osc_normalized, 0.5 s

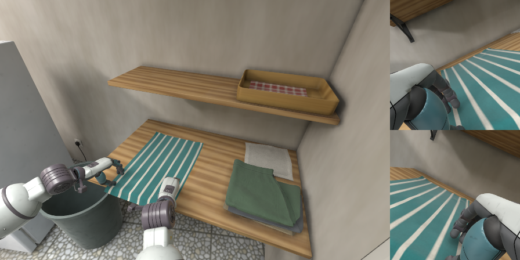R 684 -138 810, 33 17 -93, 94 4 34, 35, tips 21 31 153, 30 85 155, 5 86 154. L 687 140 810, 34 -19 -92, -93 5 -35, 34, tips 22 -31 153, 30 -85 155, 6 -86 154. Base. Camera 246 -394 1504, 78 26 -57, 33 -94 2

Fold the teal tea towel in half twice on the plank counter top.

[-0.005, -0.003, 0.033, 0.000, 0.000, 0.000, 0.26, 0.000, -0.008, 0.001, 0.000, 0.009, 0.000, 0.000, 0.007, 0.000, -0.007, -0.003, 0.033, -0.001, -0.012, 0.000, 0.31, -0.006, 0.011, -0.006, 0.000, -0.006, 0.000, 0.000, -0.006, 0.000, 0.000, 0.000, 0.000]
